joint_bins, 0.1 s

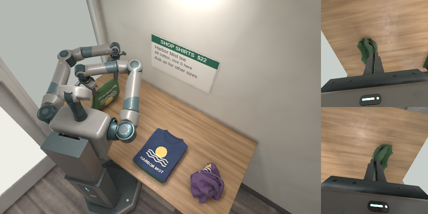R joints 107 -5 -82 111 -79 97 139, 393 133 262, 16 -5 -99, 37 93 1, 8. L joints 104 16 -91 83 -71 102 -134, 602 51 263, -15 7 -99, -37 -93 -1, 5. Torso joints 717. Base. Camera -435 -523 1319, 62 11 -78, 23 -97 4

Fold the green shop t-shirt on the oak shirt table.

130 128 128 127 130 128 127 11 131 128 124 128 131 126 127 9 128 128 128 128
